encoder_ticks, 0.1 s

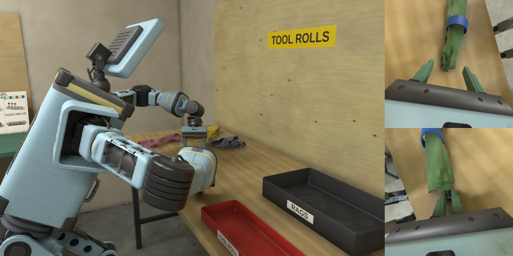R joints 105 74 -92 131 84 -39 -16, 420 -191 16, 23 61 -75, 94 -35 1, 13. L joints 127 30 -103 88 123 -67 -69, 520 67 63, -23 -43 -87, -89 46 0, 70. Torso joints 343. Base. Camera 11 -1136 501, 37 90 -24, 92 -39 -2
3240,2884,997,3540,3007,1602,1866,13,3492,2393,876,3050,3444,1284,1267,70,343,0,0,2048

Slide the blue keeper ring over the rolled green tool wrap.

3242,2885,998,3541,3010,1601,1865,7,3521,2365,860,3084,3426,1303,1334,73,342,0,0,2048
